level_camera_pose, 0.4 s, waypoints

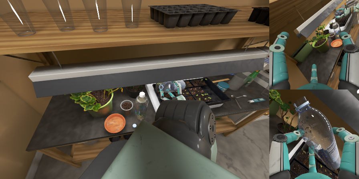R 208 464 473, -39 -13 91, 92 -14 38, 75, tips 0 -40 146, 48 32 146, -37 11 145. L -482 328 99, 56 7 82, 82 5 -57, 142, tips 0 82 147, 71 -41 147, -71 -41 147. Camera 719, 0 71 71, 100 0 0
R552616368461487591592486538075t500500500i500500500m500500500 L379582275556507582582505443142t500500500i500500500m500500500

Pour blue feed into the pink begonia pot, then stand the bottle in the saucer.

R552616368461487591592486538060t500507499i480483498m511504499
